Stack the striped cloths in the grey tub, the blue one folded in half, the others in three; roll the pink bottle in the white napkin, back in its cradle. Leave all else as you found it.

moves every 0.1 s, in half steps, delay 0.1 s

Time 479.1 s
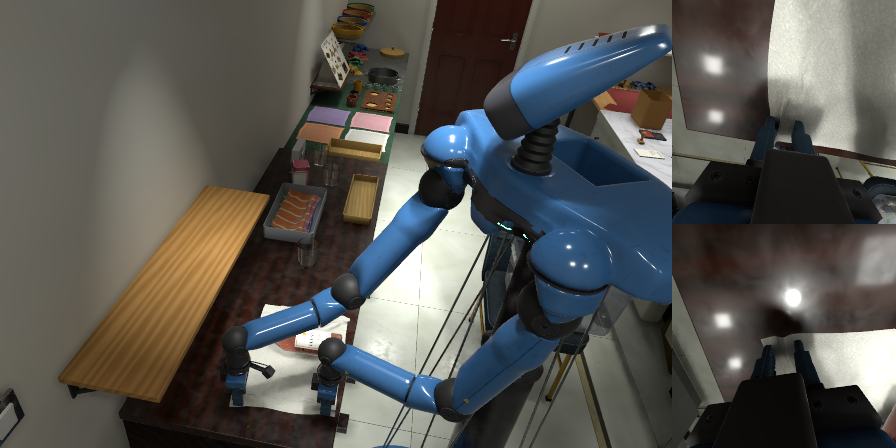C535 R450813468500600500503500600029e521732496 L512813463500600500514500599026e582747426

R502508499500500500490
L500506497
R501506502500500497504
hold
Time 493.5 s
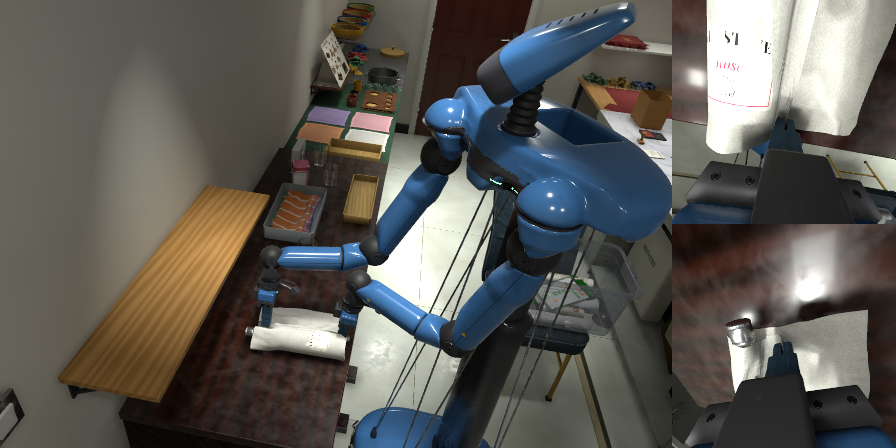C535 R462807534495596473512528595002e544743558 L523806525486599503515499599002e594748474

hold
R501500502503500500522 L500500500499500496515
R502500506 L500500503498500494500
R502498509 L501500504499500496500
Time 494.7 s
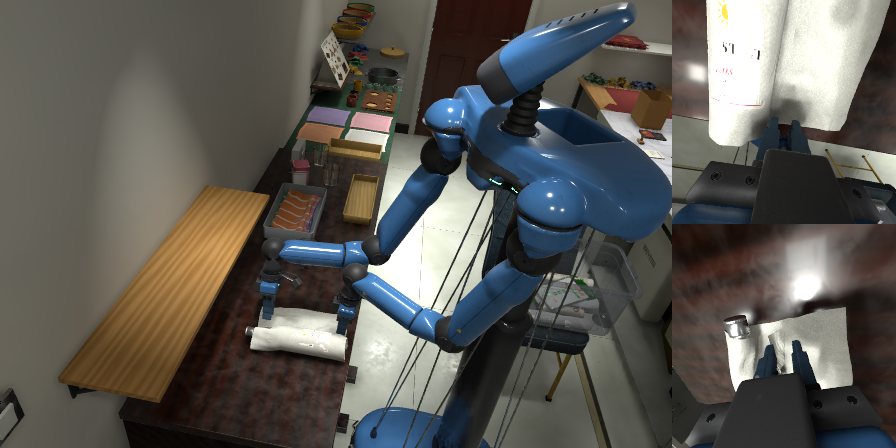C535 R463801539495596474512527596024e546744559 L522800527490599502515499599017e591747476

R503454498500502500511 L494456487502500503500
R505452493 L495454478507500505500
R507454492500500500513 L495454471508498507500
R507462489 L493458465506500508500
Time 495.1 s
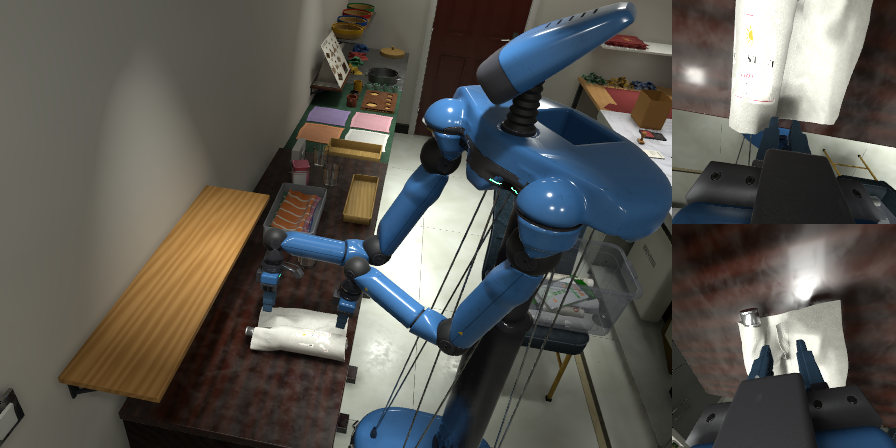C535 R464791538494596474513527596040e546744559 L521790523487599506514496599017e592747475

R509472485499498498503 L494466461503500507500
R515482480502500499500 L493474452501498507500
R520490474504500499503 L493482439501496507500
R528496465506500498500 L491484425501494507500
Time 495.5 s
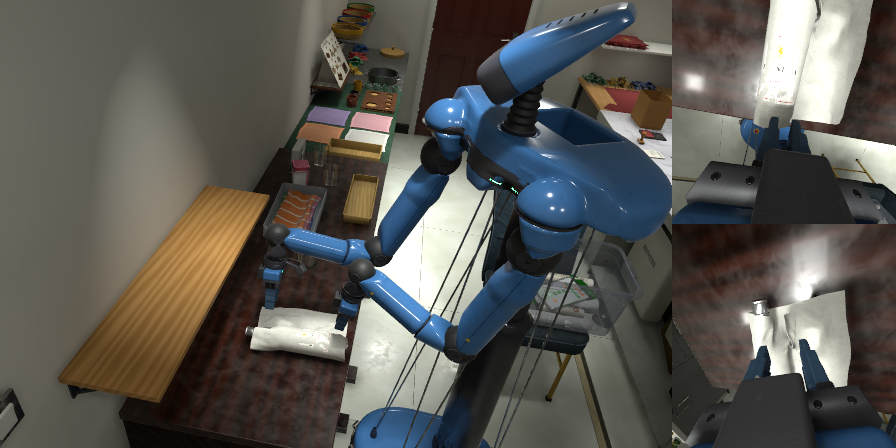C535 R467786535495597475512526596046e547745558 L519783514481598508514495599017e595749470

R535496454507502497503 L494486413498492507500
R540496448510502497500 L493488405498492507500
R542498446512502498503 L491490402498492507500
R541500449512502498500 L492494407498492504500
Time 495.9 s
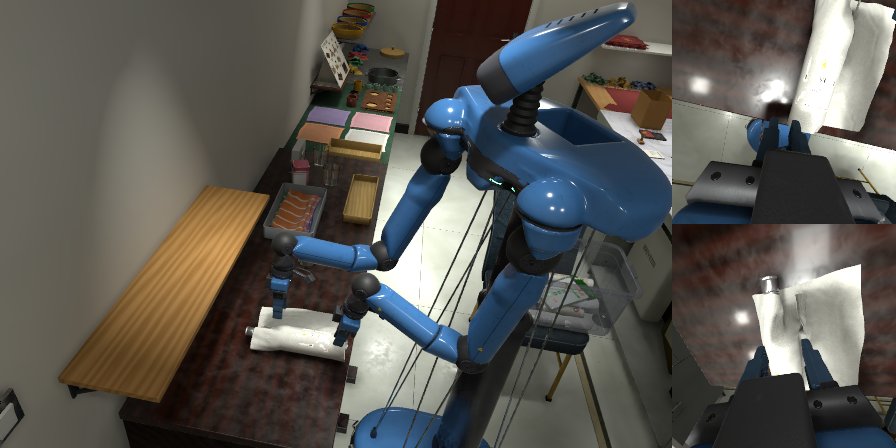C535 R474785524496598481514519597052e551746555 L518781494476597507508495600017e601750464

R539500453510500497500 L494496415500492503500
R538502457509500498500 L492498422
R537506460509500498500 L491502425498496501500
R539510459510500497500 L491502428
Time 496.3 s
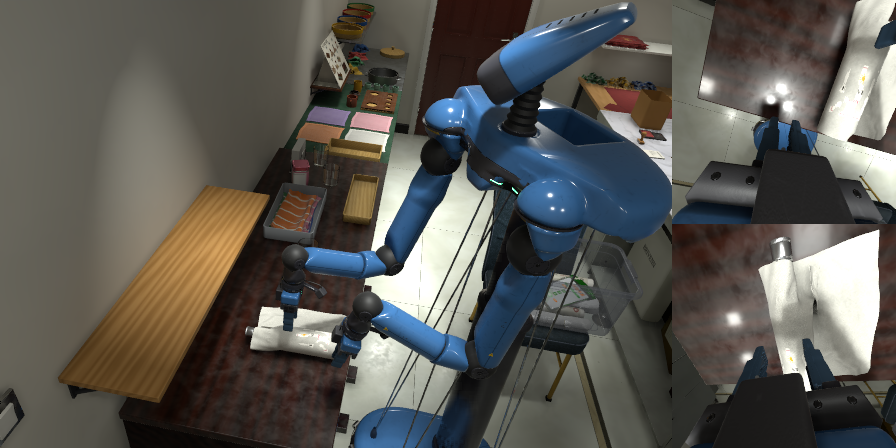C535 R483785514497599489515511598052e555747551 L516780475474596505504495600017e605751460

R539512459510500497500 L491502431500496500500
R538514462509500498500 L492502435
R534514465509500498500 L494502441
R529512472506500498500 L495502453500498500500
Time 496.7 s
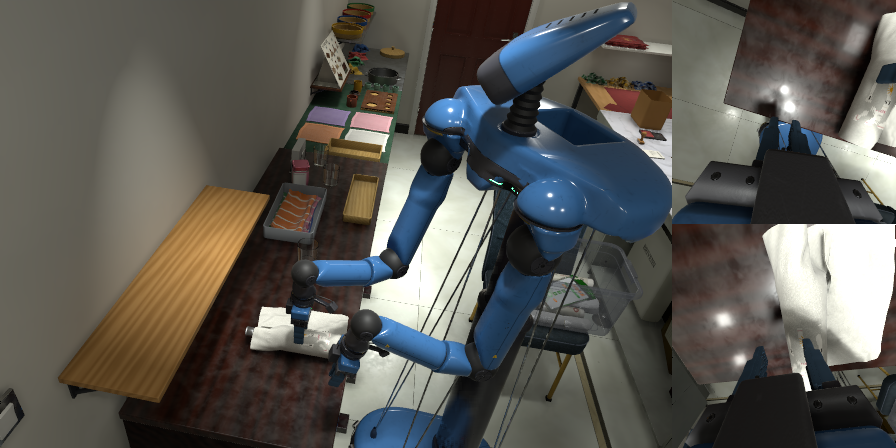C535 R492788506499600497515503599052e559747548 L514781460473596505502495600017e605751459

R522508480504500499500 L495502465
R512506490 L498502481
R503502498502500499500
hold
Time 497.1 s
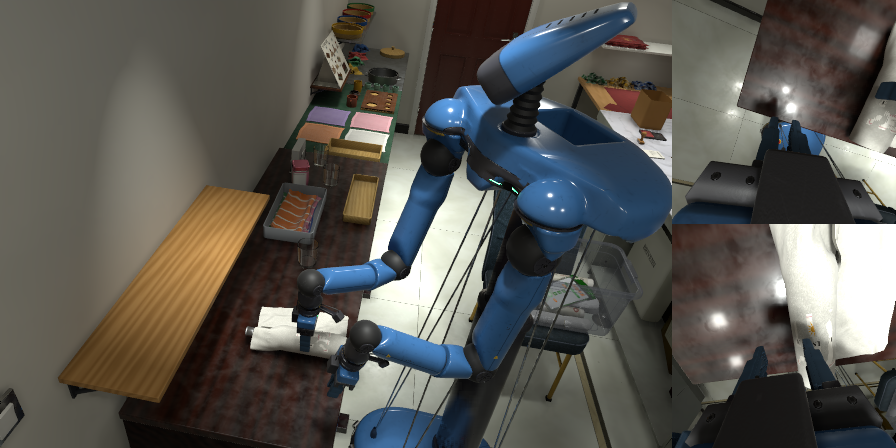C535 R496790502500600500515500599052e560748547 L514781454473596505501495600017e604751458

hold
hold
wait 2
L500500503
hold
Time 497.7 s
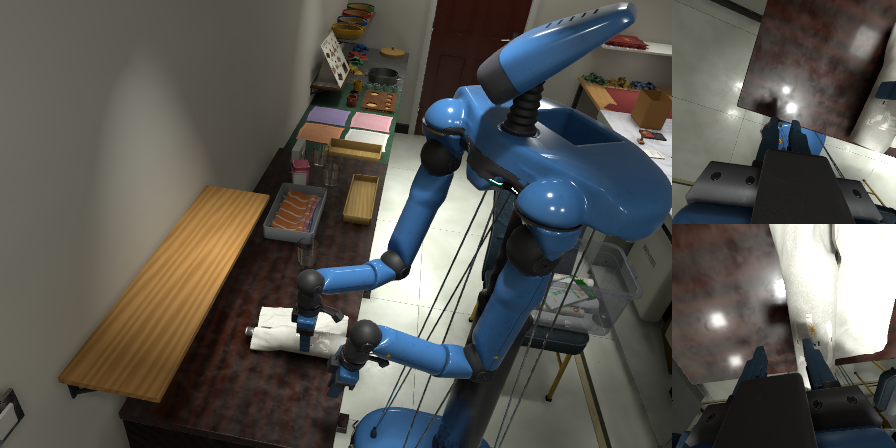C535 R495790502500600501515499599052e560747546 L514781454473596505501495600017e605751458

hold
hold
R500510500
R500520500
R501524502
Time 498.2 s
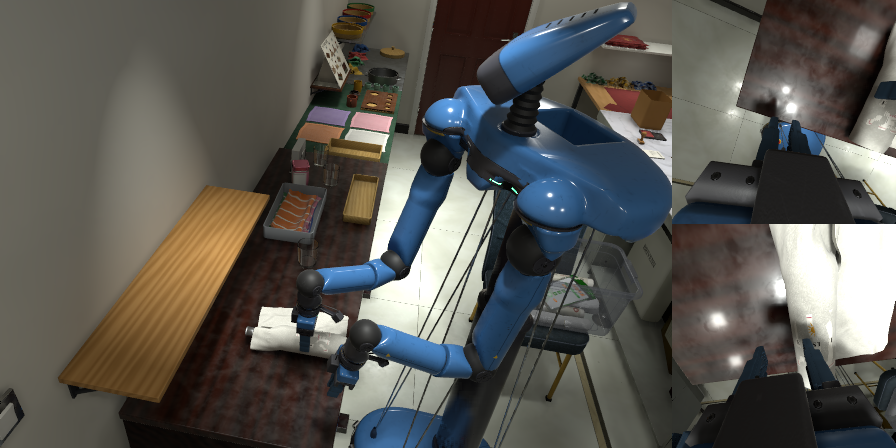C535 R495791502500600501515499599052e560747546 L514781454473596505501495600017e605751458

R501522502497498500500
R500512500
R500504500500500500500
R500500500
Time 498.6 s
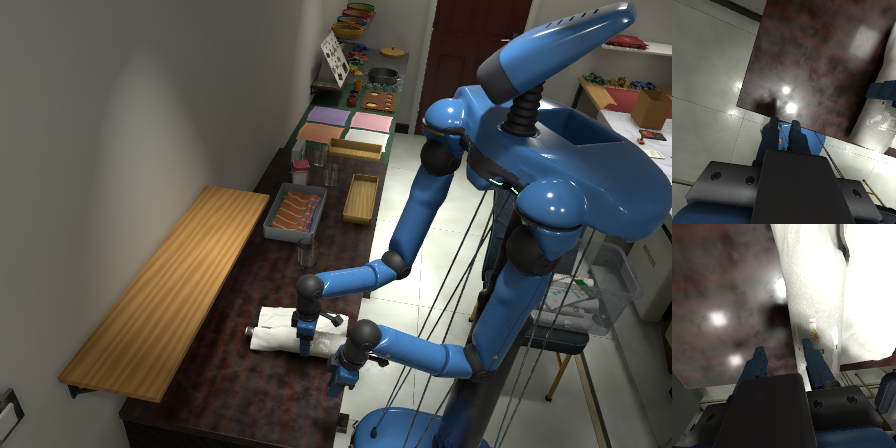C535 R495795502500600500514500599052e561748547 L514781454473596505501495600017e605751458

hold
hold
R502502499
R502504499
R501504502
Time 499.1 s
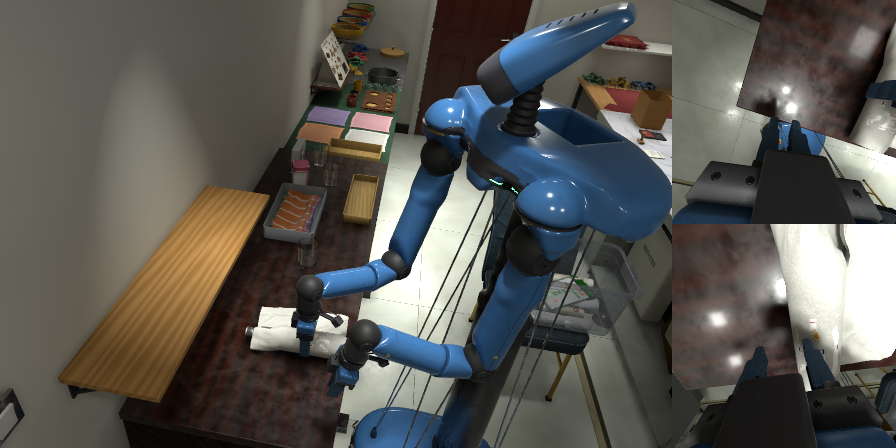C535 R495795502500600500514500599052e561748547 L514781454473596505501495600017e605751458

R501504504
R503502513
R504500525
R506500533
